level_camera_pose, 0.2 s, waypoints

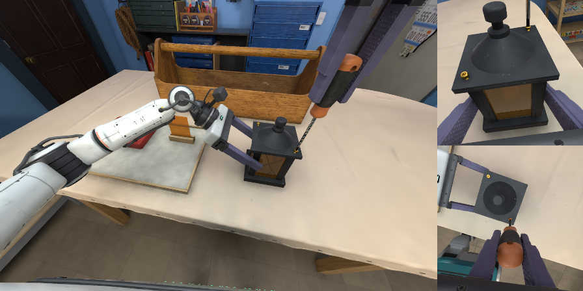R 187 117 233, 0 100 0, 100 0 -2, 33. L 117 333 295, 81 57 -16, -20 0 -98, 102. Base. Camera 416, 0 72 69, 100 0 0
R547529308500600500600500498033 L529583324581557484480500402102 B500500500

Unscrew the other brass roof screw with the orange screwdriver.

R547530308500600500589500546000 L529583324581557484481500402088
